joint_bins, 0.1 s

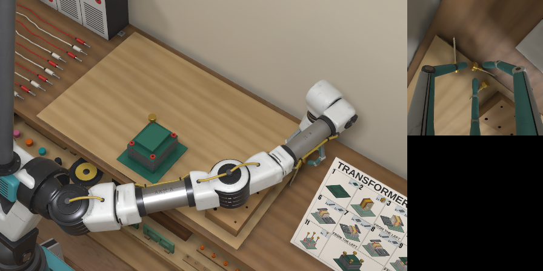R joints 118 49 -98 35 -86 95 -23, 735 -529 863, 5 1 -100, -99 -16 -5, 42, tips 0 -28 200, 24 13 199, -24 14 200. Torso joints 164. Base. Camera -334 -824 2343, 51 31 -80, 60 -80 6

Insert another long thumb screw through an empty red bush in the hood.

126 130 129 131 129 126 129 62 128 128 128 128 128 128 128 128 128 128 128 128 128
